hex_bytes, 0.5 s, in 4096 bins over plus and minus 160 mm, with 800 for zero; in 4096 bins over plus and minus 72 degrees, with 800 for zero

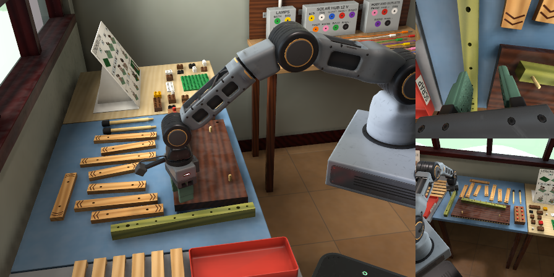R -104 710 913, 0 100 1, -41 0 91, 42. Base. Camera 805, -3 52 86, 100 5 0

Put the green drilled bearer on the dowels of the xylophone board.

8656FC9BC8028029428E6800800800
